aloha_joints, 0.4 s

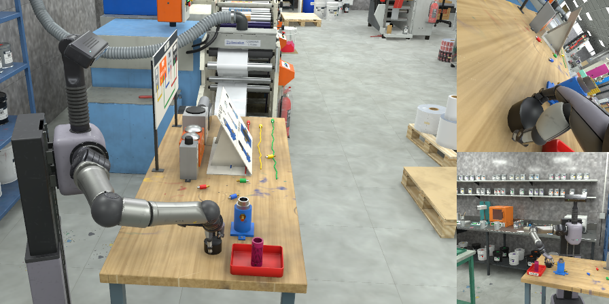R joints 143 86 23 104 -59 -51 -59, 427 -300 21, 0 0 -100, 51 86 0, 51, tips 12 6 105, 20 69 105, 5 70 105, -9 34 52. Torso joints 774. Base. Camera 82 -1622 945, 26 88 -40, 96 -27 2
[2.493, 1.505, 0.393, 1.813, -1.024, -0.890, -1.026, 0.63, 0.012, 0.006, 0.105, 0.020, 0.069, 0.105, 0.005, 0.070, 0.105, -0.009, 0.034, 0.052, 0.774, 0.000, 0.000, 0.000]

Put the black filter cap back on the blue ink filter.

[2.518, 1.507, 0.411, 1.809, -1.016, -0.942, -1.032, 0.45, 0.014, 0.025, 0.103, 0.019, 0.057, 0.104, 0.005, 0.063, 0.104, -0.009, 0.035, 0.049, 0.774, 0.000, 0.000, 0.000]
